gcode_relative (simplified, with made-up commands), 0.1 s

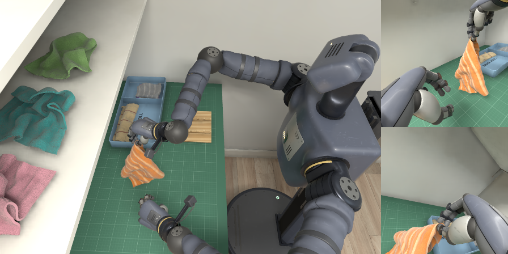R 649 -19 1044, 33 -13 -93, 80 -48 35, 0, tips 17 42 123, 23 56 125, 7 54 125, -10 43 56, -22 42 51. L 559 180 967, 4 -56 -83, -92 31 -25, 24, tips 14 -27 124, 24 -66 125, 7 -66 125, -10 -40 66, -22 -40 59. Base. Camera 425 547 1840, 3 -63 -78, -100 -5 0

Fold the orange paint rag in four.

T1 G91 G1 X-0.4 Y0.7 Z-0.5 A0.0 B0.2 C-1.1 S0.2
T2 G91 G1 X-3.6 Y-3.7 Z0.2 A-1.0 B1.7 C3.0 S24.3
